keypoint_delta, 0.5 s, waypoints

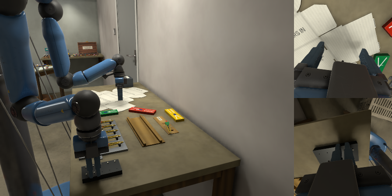R -169 408 523, 0 100 0, -95 0 -32, 11. L -174 383 1216, 0 100 0, 13 0 -99, 94. Base. Camera 441, 0 31 95, 100 2 0

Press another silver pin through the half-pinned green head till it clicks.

R500500500489500497510500504 B500500500
